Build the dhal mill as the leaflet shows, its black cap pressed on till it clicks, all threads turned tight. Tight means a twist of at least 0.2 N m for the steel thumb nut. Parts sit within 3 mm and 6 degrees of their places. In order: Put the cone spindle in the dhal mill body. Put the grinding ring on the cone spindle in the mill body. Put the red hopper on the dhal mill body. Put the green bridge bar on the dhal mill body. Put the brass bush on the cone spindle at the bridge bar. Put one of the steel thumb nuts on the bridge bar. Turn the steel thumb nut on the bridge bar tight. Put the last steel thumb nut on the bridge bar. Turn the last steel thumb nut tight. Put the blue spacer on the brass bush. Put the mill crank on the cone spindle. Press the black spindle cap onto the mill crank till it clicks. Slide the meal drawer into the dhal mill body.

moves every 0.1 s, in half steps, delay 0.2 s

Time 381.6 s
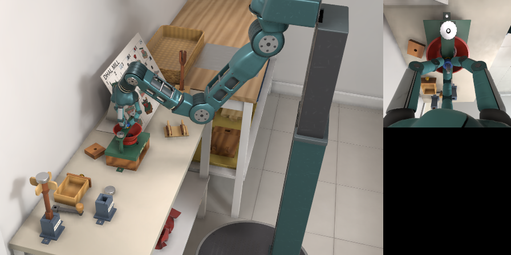C535 R454767629502600498570497429019t500484653i516509652m485509652e522743619

Rt500494500i504502500m496502500
hold
Ri502501501
Rm499501501
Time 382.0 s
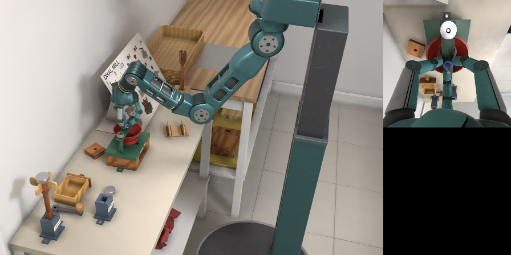C535 R454767629502600498570497429025t500480652i519511651m483510651e522743619

R500496500t500497500i502501501m497502501
R500484500t500496500i503502500m496502500
R501466499
R497444494501498501500m498501500
R493430484501494501500
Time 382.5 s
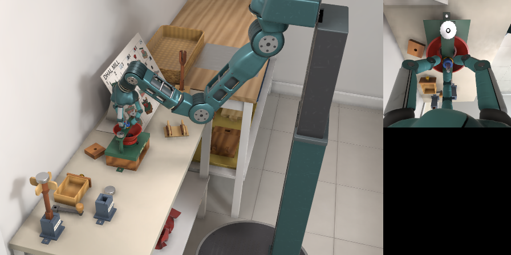C535 R454766629502600498570497429034t500475652i522513653m478513653e522743619

R484434457500484500500
R474446428500474500500
R466460408500466500500
R461466400500464500500
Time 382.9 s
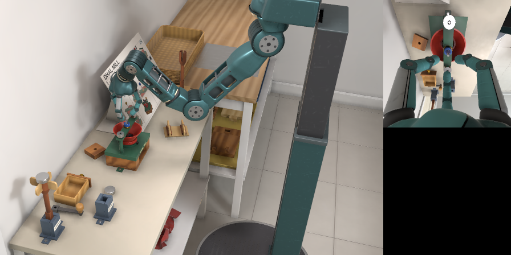C535 R453755627501600498572498431038t500473652i524514652m477514652e516738617

R461468400500464503500
R461468400500464503500
R461468400500462503500
R462468398499462501500
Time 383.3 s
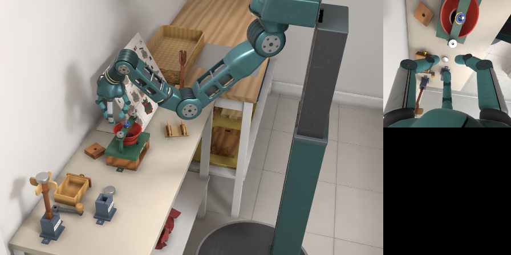C535 R445746605501600499588499453038t500473652i524514652m477514652e509731607

R463470400499464501500
R461470400500464500500
R461470400501464501500
R462468398500464503500
